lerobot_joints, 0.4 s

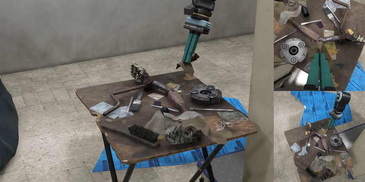R joints 82 111 54 139 -151 66 -133, 512 -138 114, 41 18 -89, 40 -92 1, 3. Torso joints 734. Camera 1113 1072 638, -29 -85 -43, -94 34 -4
{"j1.pos": 82.3, "j2.pos": 110.6, "j3.pos": 53.6, "j4.pos": 139.4, "j5.pos": -150.5, "j6.pos": 65.7, "j7.pos": -132.6, "grip.pos": 3, "t1.pos": 733.6}

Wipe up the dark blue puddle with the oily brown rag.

{"j1.pos": 84.7, "j2.pos": 104.2, "j3.pos": 51.0, "j4.pos": 137.0, "j5.pos": -146.7, "j6.pos": 52.9, "j7.pos": -141.8, "grip.pos": 7, "t1.pos": 734.1}
